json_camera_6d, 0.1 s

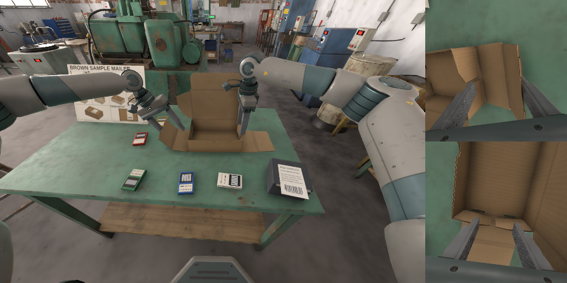R 132 -68 654, 0 72 69, -3 -69 72, 65. L -180 -47 667, 45 65 61, -89 33 31, 81. Base. Head 1 43. Camera 483, 0 -73 -69
{"right": {"position": [0.132, -0.068, 0.654], "rotation": [-1.000, 0.020, -0.018, -0.027, -0.691, 0.722], "gripper": 0.065}, "left": {"position": [-0.180, -0.047, 0.667], "rotation": [0.000, 0.685, -0.728, -0.893, 0.327, 0.308], "gripper": 0.081}, "base": [0.000, 0.000, 0.000], "head": [0.016, 0.754]}

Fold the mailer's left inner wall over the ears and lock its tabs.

{"right": {"position": [0.131, -0.058, 0.663], "rotation": [-1.000, 0.018, -0.021, -0.028, -0.682, 0.730], "gripper": 0.066}, "left": {"position": [-0.156, -0.042, 0.673], "rotation": [-0.002, 0.684, -0.729, -0.910, 0.301, 0.285], "gripper": 0.075}, "base": [0.000, 0.000, 0.000], "head": [0.016, 0.754]}
